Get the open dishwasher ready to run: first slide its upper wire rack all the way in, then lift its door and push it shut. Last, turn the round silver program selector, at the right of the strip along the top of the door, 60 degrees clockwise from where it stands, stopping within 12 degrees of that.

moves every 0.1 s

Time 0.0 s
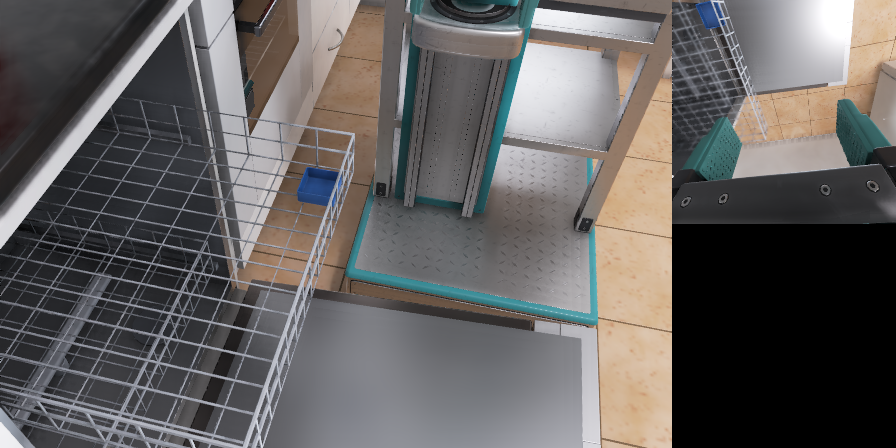C548 R532581396500600500597500477094e549515471

R500500500500500500492
R500507497499503502500
R500518492496508505486
R500531488494514508500
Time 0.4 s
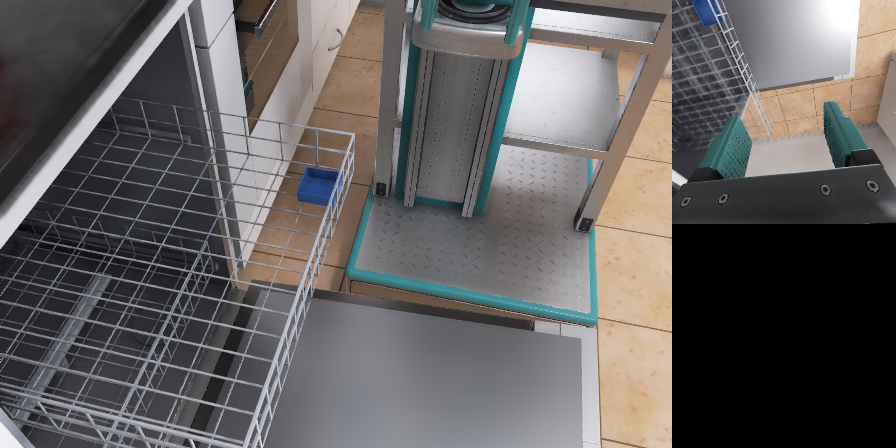C548 R532586394495600497595504469072e549515470

R497540487492518512485
R494543488491518516500
R492542489491518517484
R491544489491519518500
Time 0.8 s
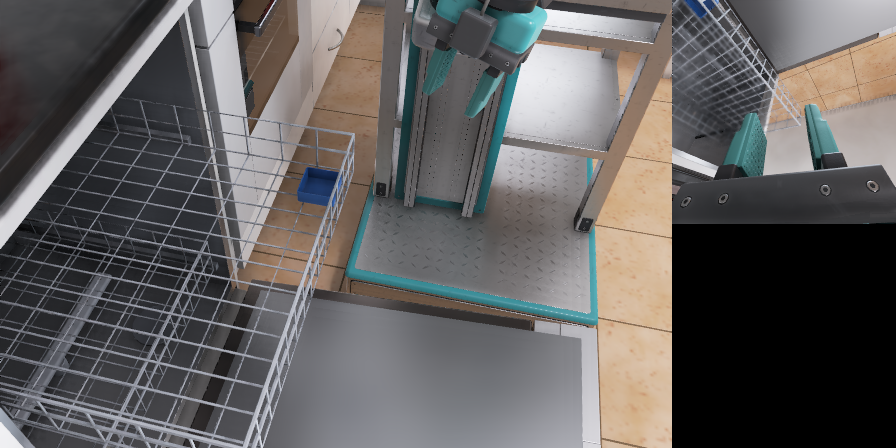C548 R529605389471595489580518443040e552517461

R492545488490519518484
R492547488489518518500
R492545490489518517485
R492546490489518517500
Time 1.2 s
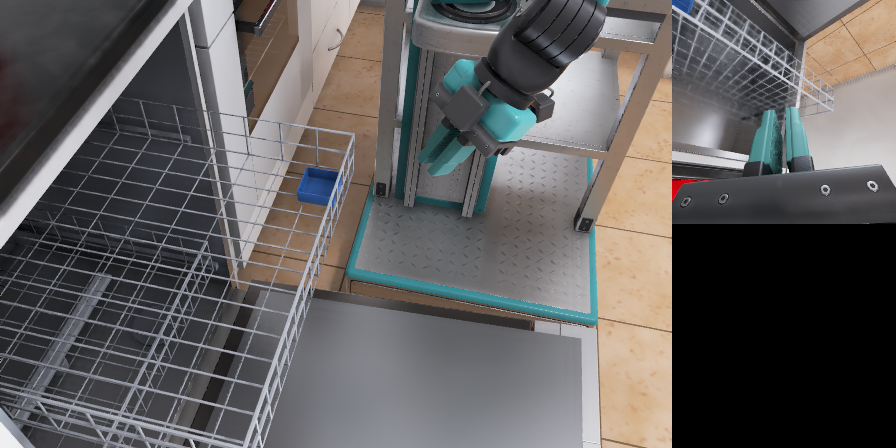C548 R525625384444582487555525420008e558525442

R491544492489518517492
R489542494489517517500
R487542495489517518500
R485540497488516518500
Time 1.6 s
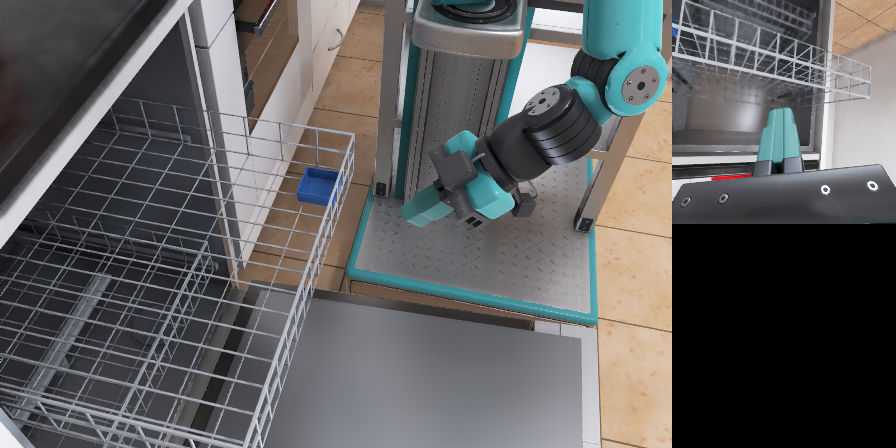C548 R520643381423563492526521406000e567545420

R484538498487516517500
R481537501487516517500
R477535503487515517500
R470530506489513515500
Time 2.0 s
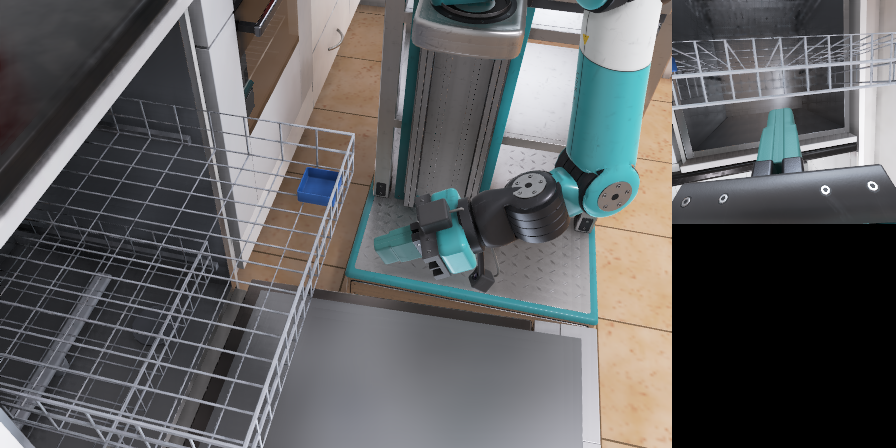C548 R511659382409541502500506400000e570571405

R463520508492510511500
R461511509495506507500
R466503509
R470499508500499500500
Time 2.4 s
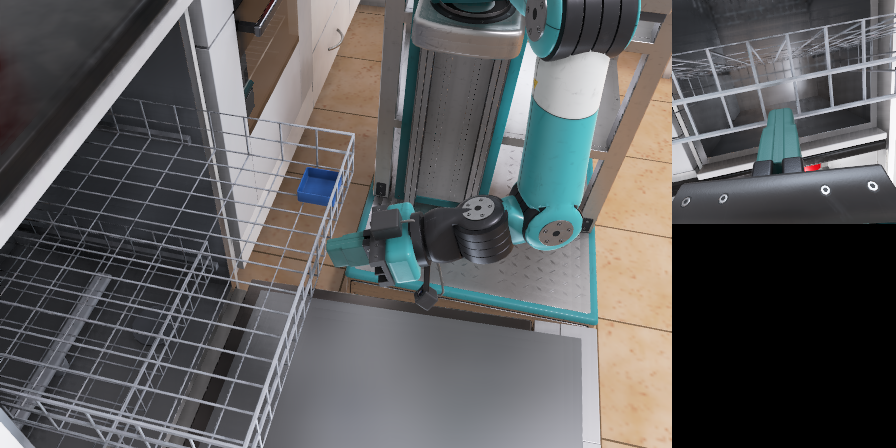C548 R496662386406533507493499400000e561583400

R472498507
R465499509501499499500
R456499511
R449499513
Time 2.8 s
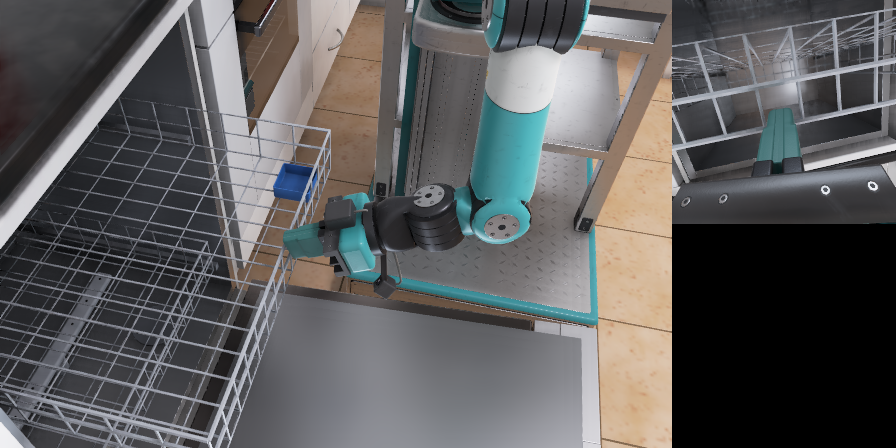C548 R480662389406534506494500400000e548581400

R446499513
R445499513
R445499514
R445499513
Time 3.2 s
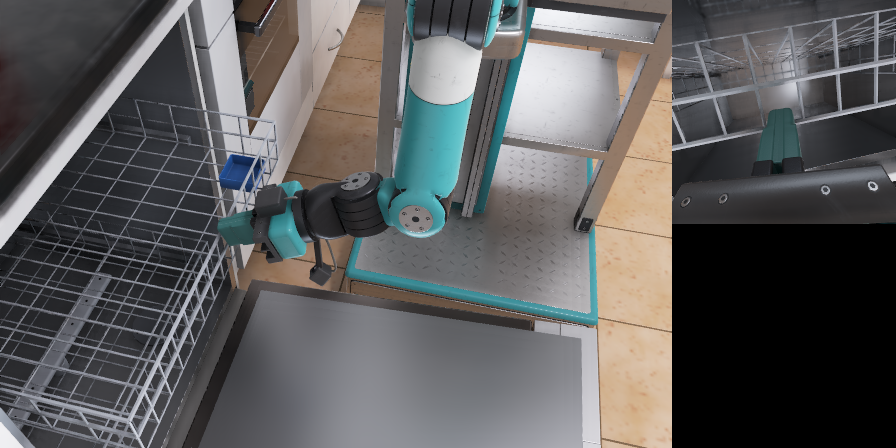C548 R458662395406534506494500400000e529581403

R444499514
R445499514
R445499513
R447499513
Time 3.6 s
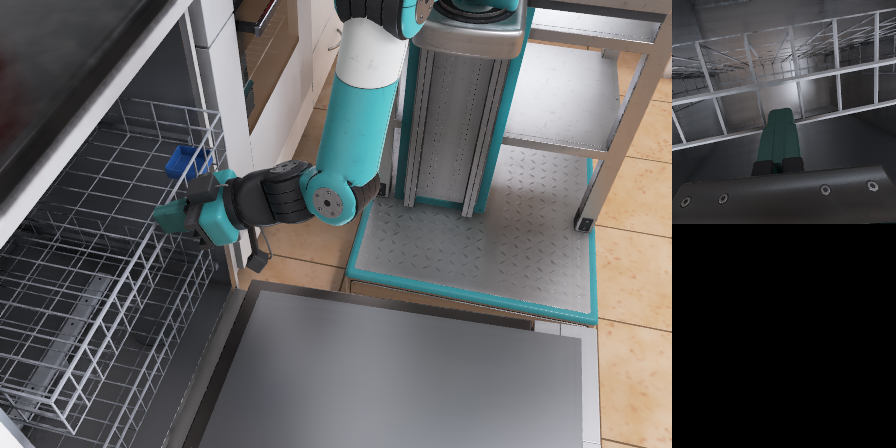C548 R435662400406534506494500400000e512582410

R450499512
R461499510
R471499507
R480499505
